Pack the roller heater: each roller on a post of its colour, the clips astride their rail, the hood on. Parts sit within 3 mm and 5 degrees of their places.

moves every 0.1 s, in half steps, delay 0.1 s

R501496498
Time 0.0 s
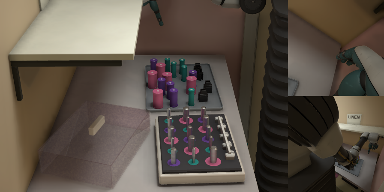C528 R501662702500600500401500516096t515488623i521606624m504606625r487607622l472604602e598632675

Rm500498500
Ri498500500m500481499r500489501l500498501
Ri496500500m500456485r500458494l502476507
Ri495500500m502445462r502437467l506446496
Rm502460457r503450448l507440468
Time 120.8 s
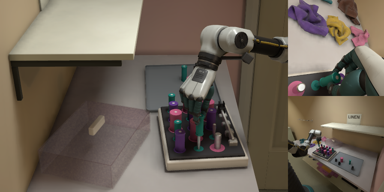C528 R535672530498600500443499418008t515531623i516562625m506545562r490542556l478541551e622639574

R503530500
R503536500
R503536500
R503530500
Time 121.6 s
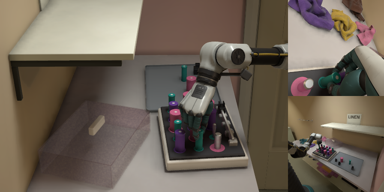C528 R535684530498600500443499418009t515530624i516563625m506545562r490542556l478541551e624640572

Rt500497500i501503500
hold
Rm500500501
Rt500498500i499502500m500499505r500498503l501498502
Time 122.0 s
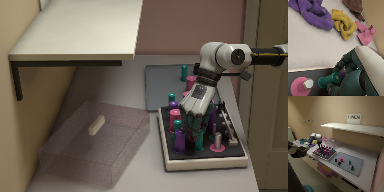C528 R535684530498600500443499418013t515527624i517566625m506545563r490542556l478541551e624640572

Ri499503500m500499506r500498506l500498505
Rt500498501i499503500m500500506r500499505l500499504
R503496500i499502500m500500506r500500503l500500502
Rm500499505r500500502l500501503
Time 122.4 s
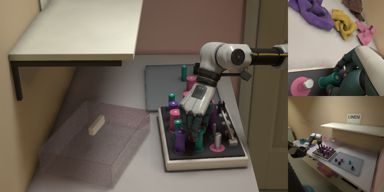C528 R535684530498600500443499418017t515525624i516569625m506544570r490540562l478539555e624640572

Rr500500502
Rm500500502r500500502
Rr500500502l501500501
R503494500t500494500i500506500r500500502
R503474503t500492500i500507500r500500502l500499501
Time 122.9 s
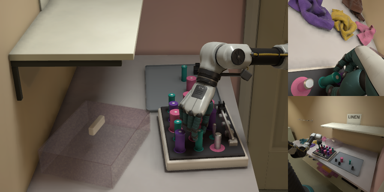C528 R535683530498600500443499418018t515524625i515571625m506544574r490540565l479540558e624640572

R505456507l500499501
R503456524502502501500
R504470545500504500500
R505482572500506500500
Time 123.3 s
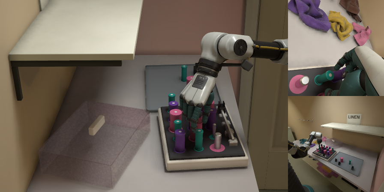C528 R535676536497600500442499419028t515517625i515576625m506544574r490540566l478539559e624639579

R505492593500506500500
R506496607498508499500
R507496610498508499500
R508496609500508500500
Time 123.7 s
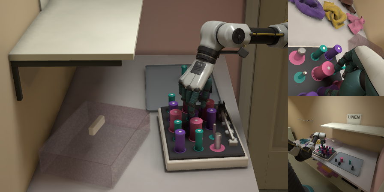C528 R536675557498600500438499422028t515517625i515576625m506544574r490540566l478539559e626631602

R506496607501508498500
R506496607501508498500
R505496609500508500500
R508498609498508499500
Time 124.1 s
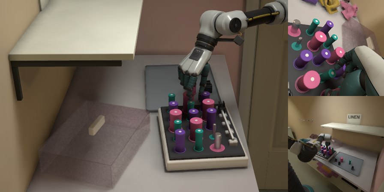C528 R537675580499600500433499425028t515517625i515576625m506544574r490540566l478539559e628615623

R508498609498508499500
R506504607500508500500
R505512606501508498500
R506520605501508498500
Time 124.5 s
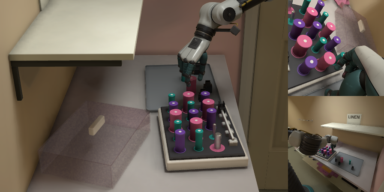C528 R538677604499600500429499429028t515517625i515576625m506544574r490540566l478539559e627597634

R506524605501508498500
R506526602500508500500
R507526595500508500500
R508520577500506500500
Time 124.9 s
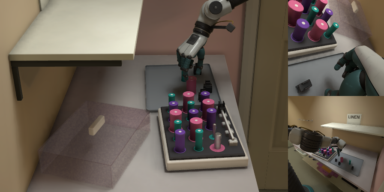C528 R539683626499600500425500434028t515517625i515576625m506544574r490540566l478539559e626597633

R506514555501504498500
R504506529501502498500
hold
hold
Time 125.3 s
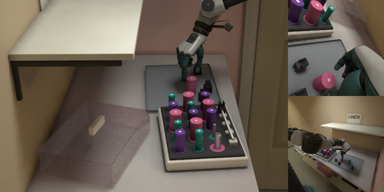C528 R539686634500600500424500435028t515517625i515576625m506544574r490540566l478539559e624600631

hold
hold
hold
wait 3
R503506497
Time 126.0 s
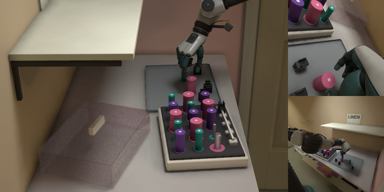C528 R539686634500600500424500435028t515517625i515576625m506544574r490540566l478539559e625600631

R501516496500502500500
R502526494
R503530497t500506500i500495500
R504524495i500490500
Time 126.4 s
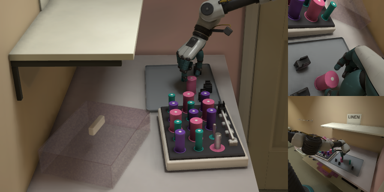C528 R540691634500600500423500436026t515518625i515575625m506544574r490540566l478539559e623606627

R502512494t500506500i500496500
Rt500502500i500499500
Rt500506499i500496499r500500499
Rt501511498i501489498m500500497r500500497l501500498
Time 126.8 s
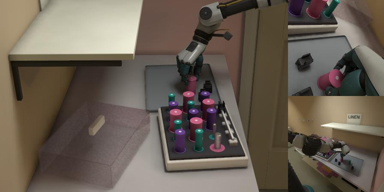C528 R539693634500600500423500436020t515522625i515571625m506544574r490540566l478539559e622608626

R503492497t501515497i502485497
R501472496m500500497r500500497l501501497
R499450489500498500500t501515496i502485496m500500497r500500497
R496440468500494500500t501513497i501488497m500500497r500500497l500500498
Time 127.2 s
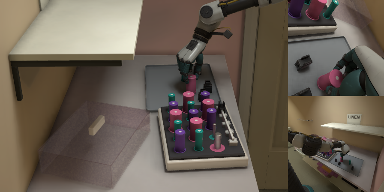C528 R539689633500600500423500436018t515523624i516570625m507544570r490540562l479540556e624604629

R491442443500490500500t501508498i500492498m500500497r500500497l500500498
R487444419500486500500t501507499i500494499m500500497r500500497l500500498
R486442405500484500500m500500497r500501498l500501498
R487440397500482500500
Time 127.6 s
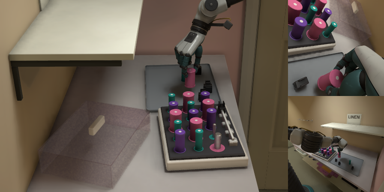C528 R536677618500600500430500429019t515523624i515570625m507544566r490540559l479540553e625596633

R491442399500482500500r499501499
R493444400500482500500
R497452401500482500500i501492498r500501499
R502468392499480502500t500509498i501490498m500501499l500501499
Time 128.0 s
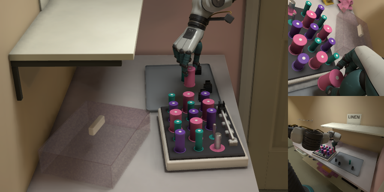C528 R535667597500600501440501420019t515523625i515570625m507544565r490541558l478541553e623597632

R506486387499480502500t500510498m500501498r500501499
R510496386500480500500r500501499l500501499
R513496383500480500500t500508499i501492499
R517496384498480499500t500507499i501493499
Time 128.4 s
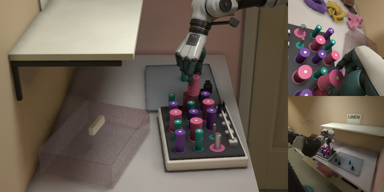C528 R536665573500600500453500412020t515523624i515570625m507545563r490542557l478542552e622614620

R522498387498478499500m500500501l501499500
R527498387500478500500r500500501l501499501
R530498390500480500500
R536504392500480500500
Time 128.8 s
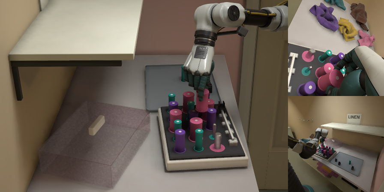C528 R542665549500600500467500406020t515523625i515570626m507545564r490542558l479541552e620629600

R535510399500480500500
R533516418500484500500
R525520443500490500500
R513514472
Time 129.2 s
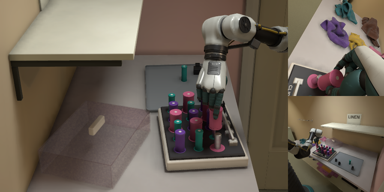C528 R548669532500600500478500402020t515523625i515570626m507545564r490542558l479541553e623638582

hold
hold
R503496500
hold
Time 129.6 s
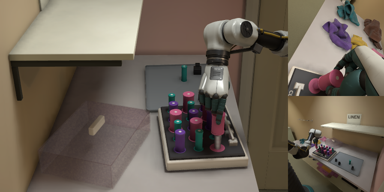C528 R548670531500600500478500402020t515523625i515570626m507545564r490542558l479541553e623638581

R504498498503500497500
R506500500504500495500
R504508498504500495500
R503518500
